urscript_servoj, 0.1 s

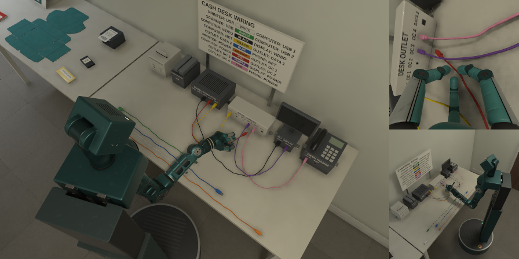R joints 28 4 96 128 20 50, 527 -299 22, 54 -51 -67, -49 46 -74, 18, tips 0 -17 152, 15 8 152, -15 9 152. Torso joints 595. Base. Camera -212 -349 1292, 50 17 -85, 28 -96 -3
servoj([0.4805, 0.0756, 1.6779, 2.2403, 0.3491, 0.8803])
rq_move(224)
set_thumb([0.000, -0.017, 0.152])
set_index([0.015, 0.008, 0.152])
set_middle([-0.015, 0.009, 0.152])
set_torso([0.595])
set_base([0.000, 0.000, 0.0000])

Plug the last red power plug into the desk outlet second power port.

servoj([0.4803, 0.0751, 1.6636, 2.2068, 0.3402, 0.9151])
rq_move(233)
set_thumb([0.000, -0.014, 0.152])
set_index([0.012, 0.007, 0.152])
set_middle([-0.012, 0.007, 0.152])
set_base([0.000, 0.000, 0.0001])
